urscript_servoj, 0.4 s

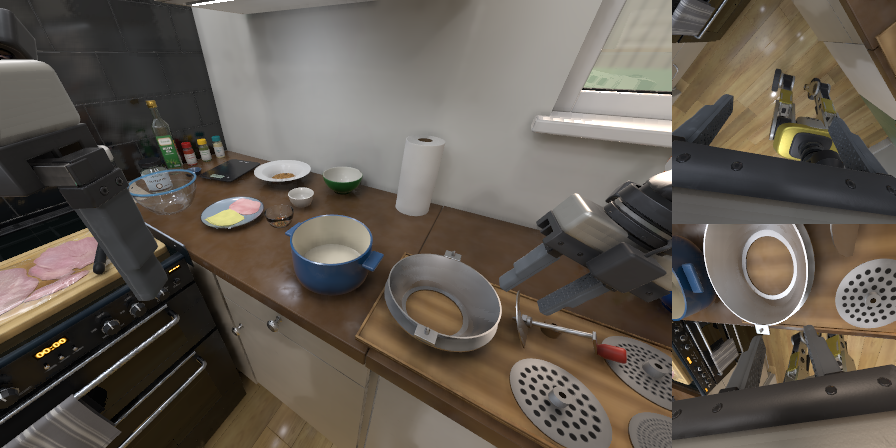R joints 118 87 -101 131 -70 81 -107, 328 -262 1103, 17 33 -93, -42 -83 -37, 45. L joints 143 53 -95 126 -42 101 -104, 249 178 1232, 0 0 -100, 0 -100 0, 110. Torso joints 464. Base. Camera 128 -4 1355, 82 -4 -57, -4 -100 0
servoj([2.0661, 1.5180, -1.7555, 2.2905, -1.2283, 1.4194, -1.8718]) # right
rq_move(151) # right
servoj([2.4950, 0.9212, -1.6621, 2.1967, -0.7339, 1.7546, -1.8078]) # left
rq_move(0) # left
set_torso([0.464])
set_base([0.000, 0.000, 0.0000])

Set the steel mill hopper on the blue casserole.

servoj([1.9364, 1.6877, -1.8435, 2.2174, -1.3401, 1.2233, -2.0299]) # right
servoj([2.4948, 0.9210, -1.6626, 2.1965, -0.7347, 1.7550, -1.8081]) # left
